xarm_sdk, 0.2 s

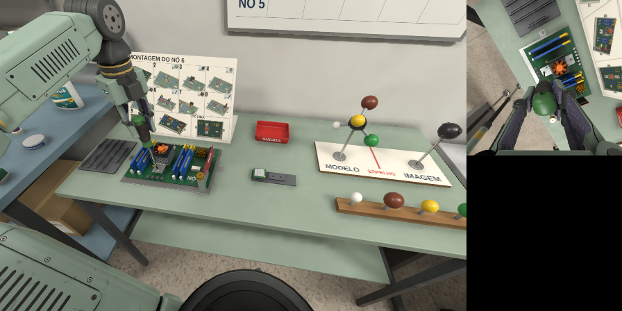R 620 319 198, 0 0 -100, 89 -45 0, 32. Base. Head 9 46. Camera 235 12 530, 69 11 -72, 15 -99 0
arm.set_servo_cartesian([619.9, 318.6, 198.2, -179.7, -0.1, 63.5])
arm.set_gripper_position(225)
base.move(0.0, 0.0, 0.0)
head.move(8.7, 45.8)

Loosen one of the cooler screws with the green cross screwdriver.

arm.set_servo_cartesian([621.9, 318.9, 195.2, -179.7, -0.1, 90.0])
arm.set_gripper_position(163)
base.move(0.0, 0.2, 0.0)
